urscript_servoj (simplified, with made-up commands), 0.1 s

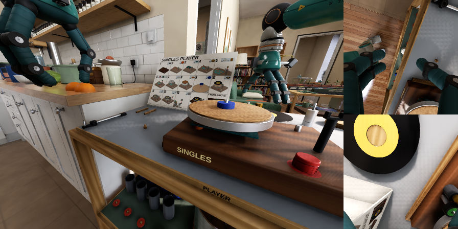R joints 99 66 -65 75 -88 93 36, 599 -309 98, -1 2 -100, -99 10 2, 126, tips 0 -102 125, 12 101 129, -12 102 129. L joints 108 77 -63 122 -74 96 55, 416 196 176, 0 0 -100, 96 -28 0, 50, tips 0 34 145, 12 -33 147, -12 -32 147. Torso joints 406. Base. Head 0 19. Camera 192 0 176, 95 0 -32, 0 -100 0
right: servoj([1.7213, 1.1594, -1.1390, 1.3035, -1.5317, 1.6249, 0.6365])
right: rq_move(0)
right: set_thumb([0.000, -0.102, 0.125])
right: set_index([0.012, 0.101, 0.129])
right: set_middle([-0.012, 0.102, 0.129])
left: servoj([1.8796, 1.3437, -1.0935, 2.1291, -1.2967, 1.6674, 0.9663])
left: rq_move(154)
left: set_thumb([0.000, 0.034, 0.145])
left: set_index([0.012, -0.033, 0.147])
left: set_middle([-0.012, -0.032, 0.147])
set_torso([0.406])
set_base([0.000, 0.000, 0.0000])
set_head([-0.0014, 0.3288])

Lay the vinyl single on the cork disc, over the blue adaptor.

right: servoj([1.7076, 1.1123, -1.1511, 1.1101, -1.5562, 1.5892, 0.7025])
right: set_thumb([0.000, -0.103, 0.125])
right: set_index([0.012, 0.102, 0.129])
right: set_middle([-0.012, 0.101, 0.129])
left: rq_move(153)
left: set_thumb([0.000, 0.035, 0.145])
left: set_index([0.012, -0.033, 0.146])
left: set_middle([-0.012, -0.032, 0.146])
